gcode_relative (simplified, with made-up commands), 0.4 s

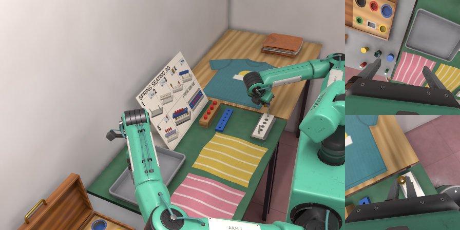R 312 -571 107, -24 -49 -84, -91 42 1, 18. L 624 99 259, 0 0 -100, 0 -100 0, 110. Base. Camera 171 901 1200, 30 -73 -62, -94 -33 -6

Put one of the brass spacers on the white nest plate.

T1 G91 G1 X-15.0 Y-11.4 Z1.5 A-4.7 B1.8 C1.9 S0.2
